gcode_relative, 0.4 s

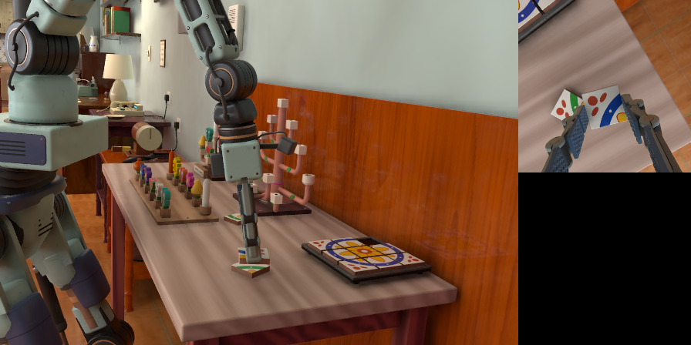R 486 -160 77, 17 1 -99, 19 -98 2, 51. Camera 569 -1005 379, -9 98 -20, 99 10 6

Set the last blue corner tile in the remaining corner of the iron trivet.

G91 G1 X69.0 Y72.7 Z4.3 A-1.5 B-0.5 C6.0 S44.8
